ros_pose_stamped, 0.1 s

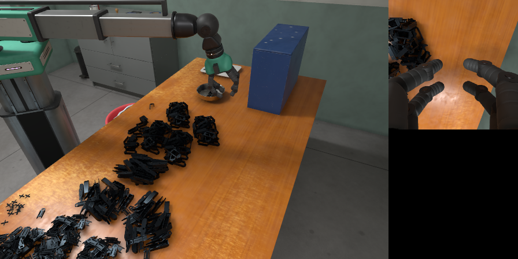R 452 877 234, 3 29 -96, 46 84 27, 27, tips 18 -21 147, 18 22 147, -18 22 147, -18 -22 147. Camera 1225 550 698, -77 20 -61, 28 96 -4
pose: {position: {x: 0.4521, y: 0.8768, z: 0.2336}, orientation: {x: -0.238, y: -0.960, z: -0.145, w: 0.022}}
gripper: {position: 0.0271}
thumb: {thumb_x: 0.0184, thumb_y: -0.0214, thumb_z: 0.1465}
index: {index_x: 0.0184, index_y: 0.0217, index_z: 0.1466}
middle: {middle_x: -0.0184, middle_y: 0.0217, middle_z: 0.1466}
ring: {ring_x: -0.0184, ring_y: -0.0217, ring_z: 0.1465}

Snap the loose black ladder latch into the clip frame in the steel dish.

pose: {position: {x: 0.4026, y: 0.8912, z: 0.2336}, orientation: {x: -0.256, y: -0.956, z: -0.136, w: 0.053}}
gripper: {position: 0.0275}
index: {index_x: 0.0184, index_y: 0.0223, index_z: 0.1461}
middle: {middle_x: -0.0184, middle_y: 0.0223, middle_z: 0.1461}
ring: {ring_x: -0.0184, ring_y: -0.0223, ring_z: 0.1461}
